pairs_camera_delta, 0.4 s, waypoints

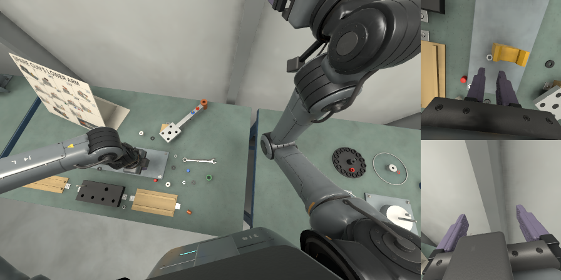R 154 -303 260, -21 -88 44, 98 -20 6, 94. L -303 112 643, -10 30 95, 15 -94 31, 24. Base. Camera 721, 0 -31 -95

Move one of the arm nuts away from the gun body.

R: position x=+0 y=+0 z=+0 | L: position x=+0 y=+11 z=+19 rotation rx=+0.1 ry=+0.0 rz=+0.1 | base forward=+0 left=+0 turn_left=+0.0
